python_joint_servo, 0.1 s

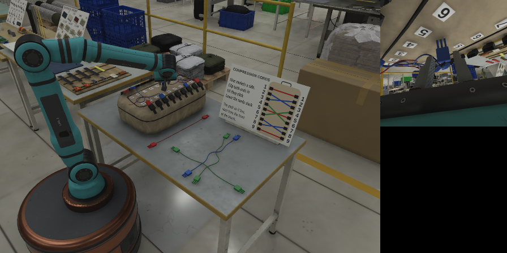R joints 0 -11 119 46 68 -95, 562 150 195, 14 67 -73, -98 21 1, 34. Camera 107 -1217 884, 34 76 -56, 91 -41 0
arm.servo_j([0.000, -0.186, 2.085, 0.811, 1.194, -1.651])
arm.gripper.move(0.034)

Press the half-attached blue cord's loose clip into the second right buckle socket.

arm.servo_j([-0.007, -0.184, 2.092, 0.814, 1.183, -1.654])
